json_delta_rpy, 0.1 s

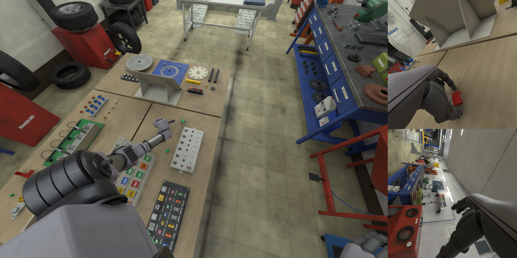R 509 -376 1270, 72 -62 -30, 67 53 52, 96, tips 15 -12 123, 26 105 124, 5 106 125, -16 106 122, -40 102 103. L 335 621 855, 0 2 -100, -4 -100 -2, 24, tips 15 -20 125, 23 -73 126, 5 -43 74, -11 -41 66, -27 -38 59. Base. Camera 201 51 1763, 31 38 -87, 78 -63 0

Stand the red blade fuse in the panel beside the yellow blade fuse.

{"left": {"position": {"x": -0.4, "y": 0.5, "z": -0.2}, "grip": 0.24}}
